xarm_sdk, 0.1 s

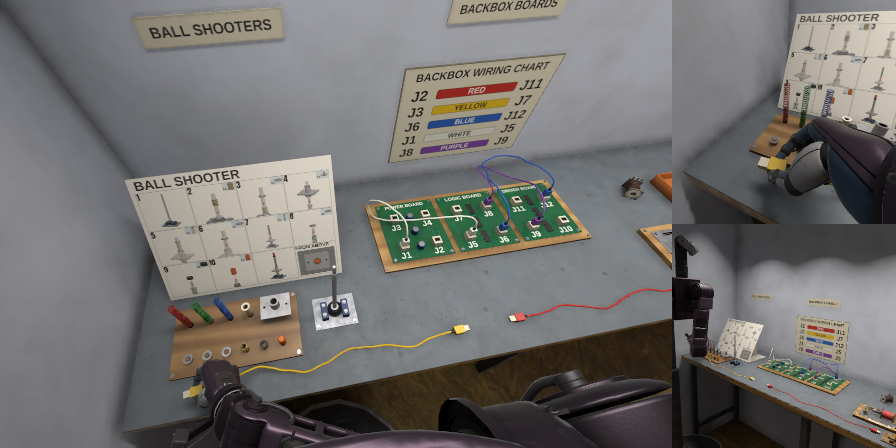R 255 223 879, -2 61 -79, 100 3 0, 4, tips 14 27 104, 16 50 105, 6 37 56, -8 34 50, -18 34 45. Base. Camera 121 -15 1526, 58 -11 -81, -19 -98 0
arm.set_servo_cartesian([255.1, 223.0, 879.1, -179.9, -37.8, 91.4])
arm.set_gripper_position(44)
arm.move_thumb(13.7, 26.6, 104.1)
arm.move_index(15.9, 50.2, 105.3)
arm.move_middle(5.7, 36.7, 55.6)
arm.move_ring(-8.1, 33.8, 50.4)
arm.move_little(-17.8, 33.8, 45.1)
base.move(0.0, 0.0, 0.0)

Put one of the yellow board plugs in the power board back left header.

arm.set_servo_cartesian([255.4, 220.7, 894.0, -179.9, -37.8, 91.4])
arm.set_gripper_position(0)
arm.move_thumb(19.0, 47.4, 95.8)
arm.move_index(17.2, 29.6, 95.7)
arm.move_middle(5.7, 36.7, 53.6)
arm.move_ring(-8.1, 34.3, 48.5)
arm.move_little(-17.7, 33.7, 43.7)
